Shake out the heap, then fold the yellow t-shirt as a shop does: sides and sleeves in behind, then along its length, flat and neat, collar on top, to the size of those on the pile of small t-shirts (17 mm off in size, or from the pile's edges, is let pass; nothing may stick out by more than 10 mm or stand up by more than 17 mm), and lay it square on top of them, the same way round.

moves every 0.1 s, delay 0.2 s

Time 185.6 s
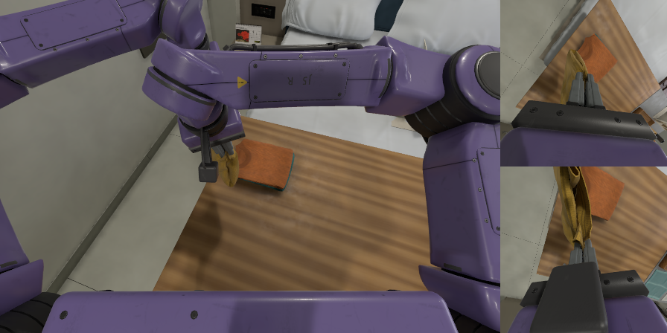C557 R489593318510596528595483525007e567547305 L480590353513597518595482525008e405544294 E500557

R500501499 L500501499
R500506499e500506500 L500506499e500506500
R500515500e500515500 L500515500e500515500
R500524500e500524500 L500524501e500524500
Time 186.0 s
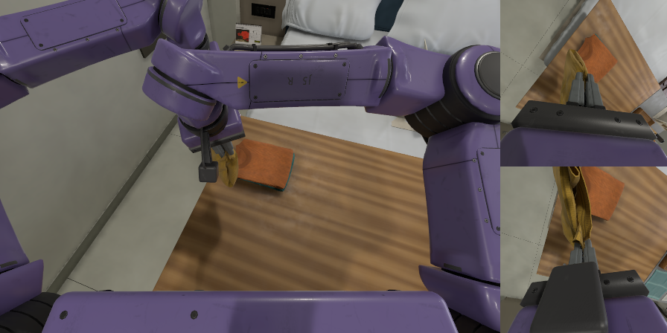C557 R489593318510596528595483525007e567547305 L480590353513597518595482525008e405544294 E500557

R500531501e500530501 L500531501e500529501
R500532500e500530501 L500532500e500530501
R500530500e500529501 L500530500e499529500
R500527499e500527500 L500527500e500527500
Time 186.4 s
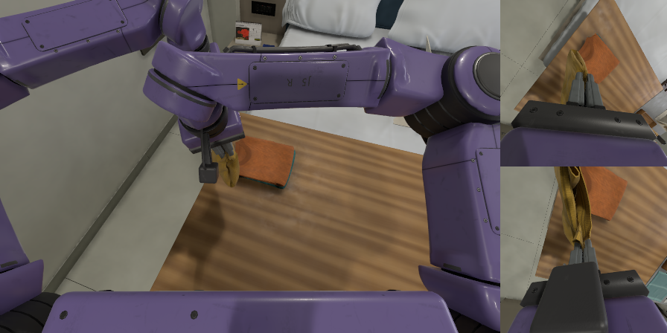C557 R489594318510596528595483525007e567547305 L480591353513597518595482525008e405545294 E500557

R500522499e500524499 L500522500e501525499
R500514500e500517498 L500514500e501518499
hold
hold
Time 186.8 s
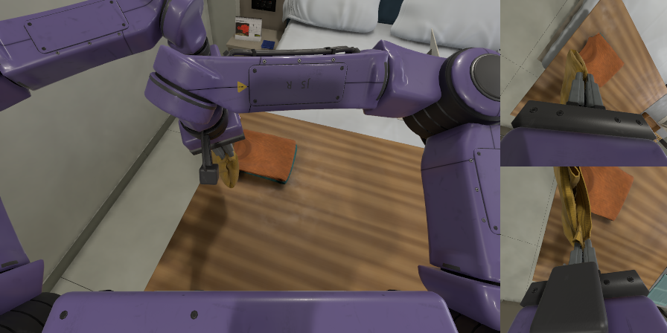C557 R489594318510596528595483525007e567547305 L480591353513597518595482525008e405545294 E500557

hold
hold
hold
hold
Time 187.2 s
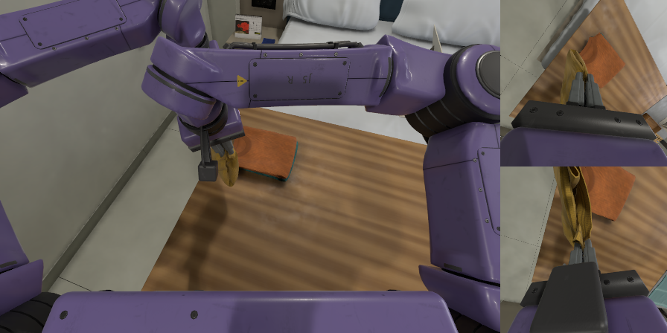C557 R489592318510596528595483525007e567546305 L480590353514597518595482525008e405544294 E500557

hold
R503500500500501500500 L504500500500500500500
R506500501500502499500 L508501502500501499500
R510501502501503499500 L514501503501503498500
R514501504501504498500 L519502505501505498500
R518502505502505498500 L524502507501506497500
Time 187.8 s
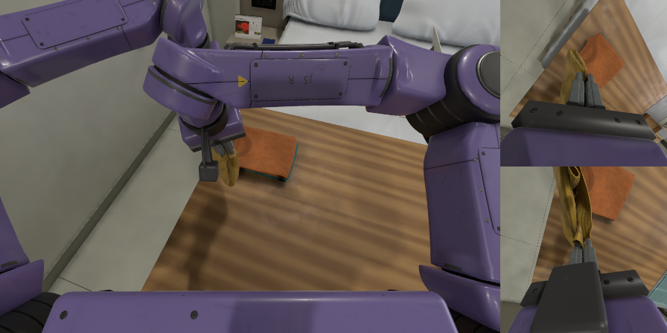C557 R489593318511596527596482524007e567546305 L481590353514597518595482525008e406544294 E500557

R521502506502507497500 L529502508501507496500
R524503507502508496500 L533503509502508496500
R525502508502509496500 L536503509502508495500
R526502508502509496500 L537503509502509495500
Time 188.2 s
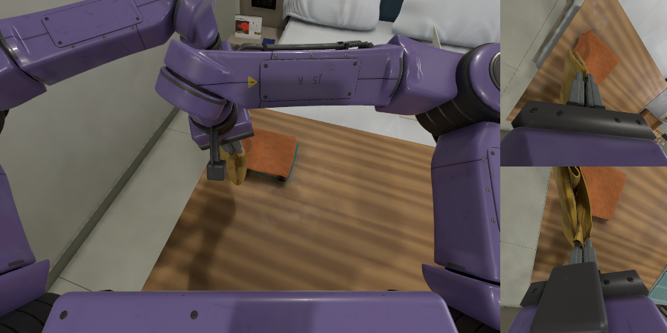C557 R494593320514595528596480518007e570546304 L488591355518597517596479518008e410545297 E500557

R526502508502509496500 L538503509502509495500
R526503508502508496500 L538502509502509495500
R527502508502509496500 L538503509502509495500
R527502508502509496500 L537503509502509495500
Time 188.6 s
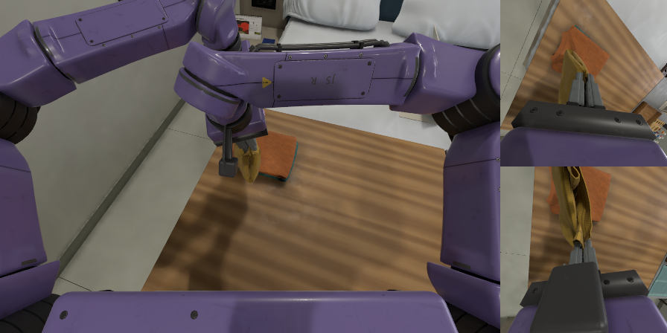C557 R502594322521593529597476508007e575544303 L499592358524596517596474509008e417547301 E500557

R526502508502509496500 L537503509502509495500
R526503509502509496500e513500497 L537503509502509495500
R526502509502509496500 L538503508502509495500
R527503509502509496500 L538504508502509495500
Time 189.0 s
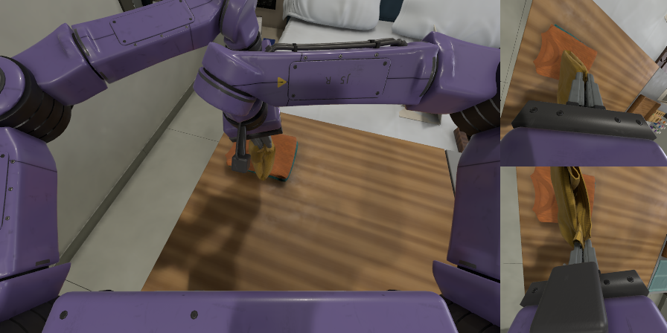C557 R511595325527592528596472498007e579543301 L511593361530594516595470499008e426549304 E500557

R526502509502509496500 L538503508502509495500
R526502509503509496500 L537503508502509495500
R526502509503509496500 L537502508502509495500
R526502510502509496500 L536503507502509495500
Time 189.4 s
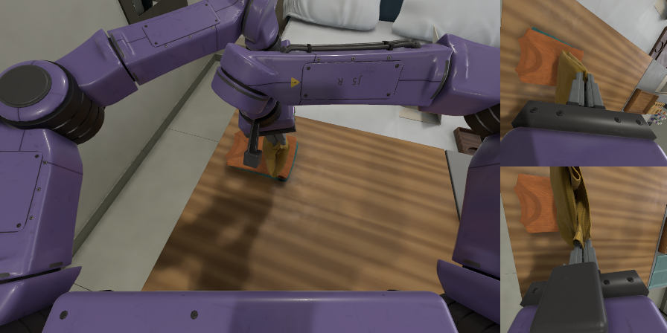C557 R519596328534590527594468488007e583543300 L523594363536592514593465488008e436553306 E500557

R525502510502509496500 L535503507502509495500
R523502509502508496500 L531503507502508496500
R519501507502507497500 L527502506502507496500
R515501505501505498500 L521501504502505497500
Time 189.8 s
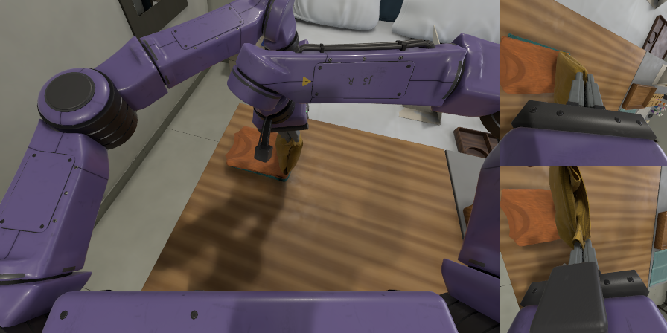C557 R527597331540588526591465478007e587542298 L535595366542590511590461479007e447556307 E500557

R511500503501504498500 L515501503501504497500
R506500502 L509501502501502498500
hold
L502500500
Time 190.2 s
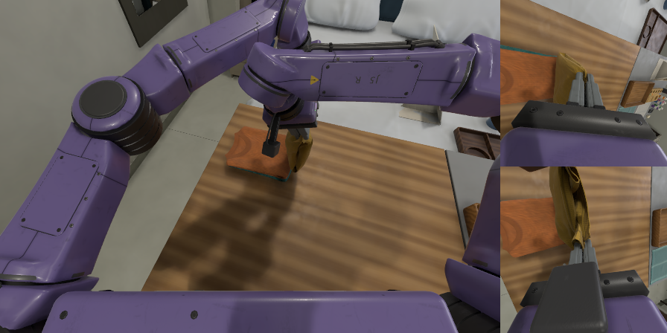C557 R533597333544586525589463472007e589542297 L542595367546588510587458472007e455558306 E500557

hold
R500500499500501500500
hold
hold
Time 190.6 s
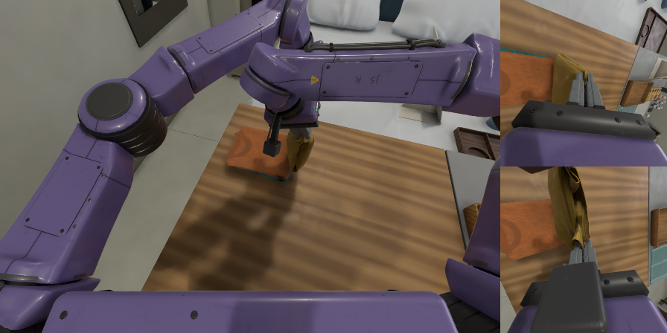C557 R534597334545586524588462471007e589541297 L543596368546588510586458472007e456558306 E500557

L500500500500501500500
hold
hold
hold
hold
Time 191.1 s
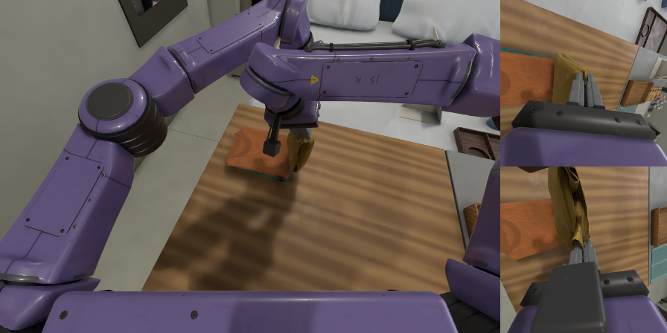C557 R534598334545586524588462471007e589542297 L543596368546588510586458471007e457558306 E500557

hold
hold
Le500490497
Le502483495
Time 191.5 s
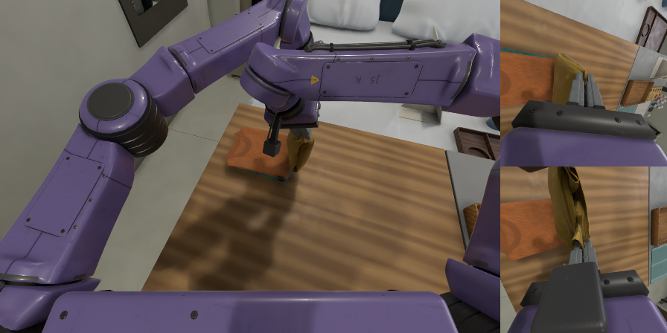C557 R534598334545586524588462471007e589542297 L543596368546588509586458471007e457558306 E500557

R500499500 Le503478493
Le505478492
Le506478491
Le508479490
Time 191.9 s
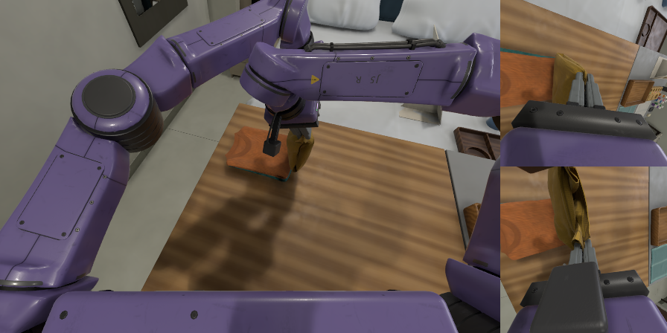C557 R534597334545586524588462471007e589541297 L544596368546588509586458471007e457554305 E500557

Le510481490
R500501499 L500500500e509484491
R500504497 L501503498e504491495
R500507496 L501506496
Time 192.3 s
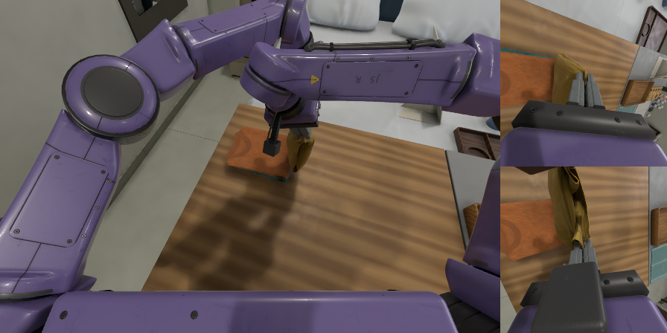C557 R534597334545586524588462471007e589541297 L544596368546588509586458471007e460548302 E500557

R499508495 L502508494
R497509494 L501509493
R496510493 L501510492499501499500
R495512493 L500512492
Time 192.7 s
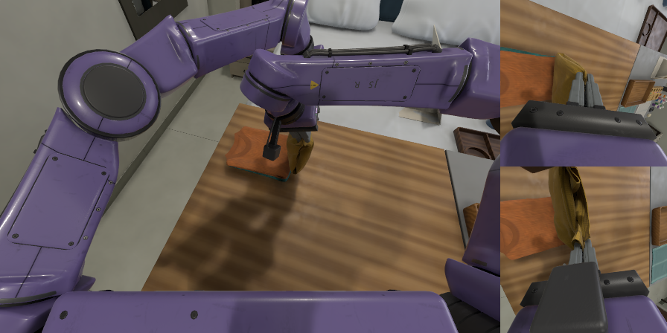C557 R534600333545586524588462471007e589542297 L544598366546588509586458471007e461545301 E500557

R496514496500501499500 L498514495
R496515499 L496516498
R494516501499501499500e493512508 L494516502499501500500
R492516503499500499500 L490516504
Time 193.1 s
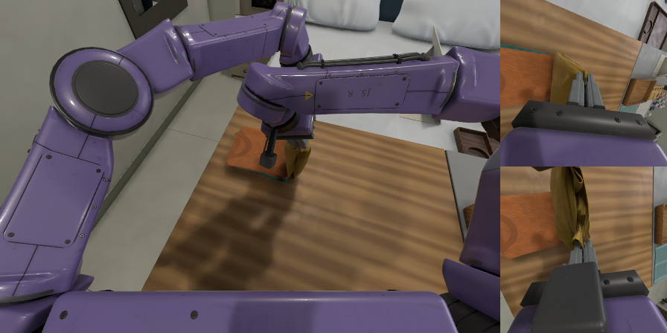C557 R532603331545586524588462470007e588544299 L544602364547588508586457471007e458545301 E500557

R488515504 L487515505498501499500
R486514505 L484514506
R484513505 L483514506
R484513505500500499500 L483514506499501499500
